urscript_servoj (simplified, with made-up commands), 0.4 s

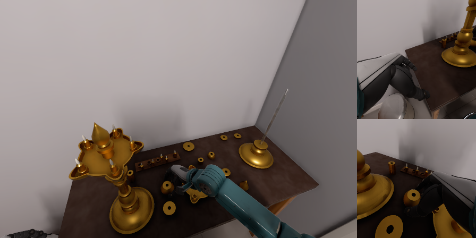R joints 13 21 -28 109 21 -56 43, 465 -82 29, 0 50 -87, 100 0 0, 37, tips 16 10 124, 15 81 125, 6 44 75. L joints -23 42 18 125 65 -54 14, 363 305 82, -1 -49 -87, -100 2 0, 48, tips 15 -4 125, 15 -90 126, 6 -44 74. Torso joints 280. Base. Head -18 38. Camera 161 -27 608, 75 -24 -62, -31 -95 0
right: servoj([0.2300, 0.3615, -0.4868, 1.9067, 0.3738, -0.9824, 0.7518])
right: rq_move(156)
right: set_thumb([0.016, 0.010, 0.124])
right: set_index([0.015, 0.081, 0.125])
right: set_middle([0.006, 0.044, 0.075])
left: servoj([-0.3999, 0.7325, 0.3128, 2.1747, 1.1415, -0.9371, 0.2398])
left: rq_move(129)
left: set_thumb([0.015, -0.004, 0.125])
left: set_index([0.015, -0.090, 0.126])
left: set_middle([0.006, -0.044, 0.074])
set_torso([0.280])
set_base([0.000, 0.000, 0.0000])
set_head([-0.3128, 0.6631])

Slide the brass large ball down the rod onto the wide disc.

right: servoj([0.2289, 0.3565, -0.4897, 1.8953, 0.3684, -0.9724, 0.7502])
right: rq_move(180)
right: set_thumb([0.015, 0.016, 0.124])
right: set_index([0.015, 0.073, 0.125])
left: rq_move(128)
set_base([0.000, 0.000, -0.0001])
